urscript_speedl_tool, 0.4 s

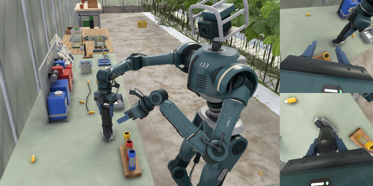R -176 659 1171, 0 100 0, 90 0 -44, 51. L -75 582 1002, -73 62 30, 38 0 93, 64. Base. Camera 792, 0 42 91, 100 0 0

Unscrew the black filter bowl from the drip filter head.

speedl(in_tool([-0.002, 0.000, -0.001, 0.00, -0.01, -1.98]), a=5) # right
rq_move(157) # right
speedl(in_tool([0.000, 0.000, 0.000, 0.00, 0.00, 0.00]), a=5) # left
rq_move(107) # left
set_base([0.000, 0.000, 0.000])
